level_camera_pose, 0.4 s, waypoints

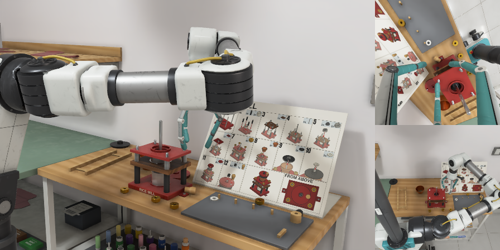R 24 311 1121, -5 100 2, -99 -5 9, 71, tips 0 -41 200, 36 21 199, -38 22 199. Base. Camera 471, 1 22 97, 100 -2 0
R506578530495600502401495509071t500500500i500500500m500500500 B500500500

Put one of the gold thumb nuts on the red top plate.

R521580524497600501404497472041t500513500i487492500m513492500
